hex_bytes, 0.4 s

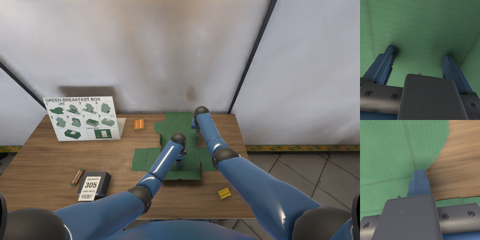R 119 824 552, 0 99 13, 100 0 -1, 0. L -7 866 376, 0 100 0, 0 0 -100, 83. Base. Camera 880, 0 79 62, 100 0 0

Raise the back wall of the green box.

7218057407FD864803FFC8008008008008008001D2800800800
